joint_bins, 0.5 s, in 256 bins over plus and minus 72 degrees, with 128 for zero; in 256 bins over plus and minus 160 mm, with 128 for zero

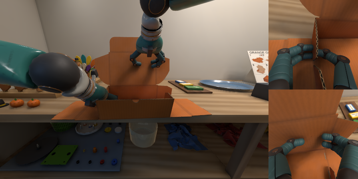R joints 104 43 -83 97 -131 74 -2, 623 -55 1063, 76 -3 -64, -4 -100 0, 42, tips 0 -30 129, 12 28 130, -12 29 131. L joints 76 54 -82 117 -160 68 6, 555 118 916, 79 -10 -61, -7 -99 8, 0, tips 0 9 127, 12 -7 129, -12 -7 129. Torso joints 479. Base. Head 0 17. Camera 200 0 1079, 96 0 -29, 0 -100 0

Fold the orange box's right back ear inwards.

129 139 129 151 133 132 135 86 128 128 128 128 128 128 128 128 128 128 128 128 128 128 128 128 0 128 128 128 128 128 128 128 128 128 128 128 128 128 128 128
